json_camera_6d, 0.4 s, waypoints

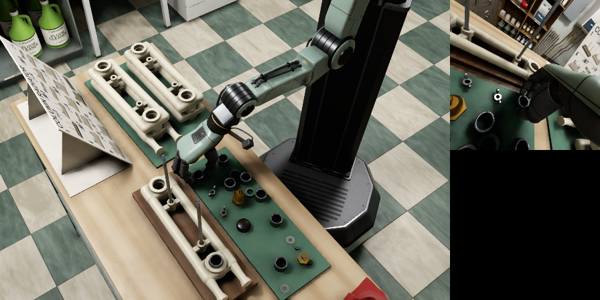R -75 65 1327, 0 61 79, -94 27 -21, 32, tips 20 30 149, 31 81 150, 8 82 149, -14 48 79. Base. Camera 1126, 0 -61 -79
{"arm": {"position": [-0.075, 0.065, 1.327], "rotation": [0.341, 0.743, -0.576, -0.940, 0.269, -0.210], "gripper": 0.032, "thumb": [0.020, 0.030, 0.149], "index": [0.031, 0.081, 0.150], "middle": [0.008, 0.082, 0.149], "ring": [-0.014, 0.048, 0.079]}, "base": [0.000, 0.000, 0.000]}

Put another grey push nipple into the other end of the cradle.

{"arm": {"position": [-0.075, 0.065, 1.327], "rotation": [0.341, 0.743, -0.576, -0.940, 0.269, -0.210], "gripper": 0.024, "thumb": [0.020, 0.031, 0.149], "index": [0.031, 0.077, 0.150], "middle": [0.008, 0.075, 0.150], "ring": [-0.014, 0.048, 0.080]}, "base": [0.000, 0.000, 0.000]}
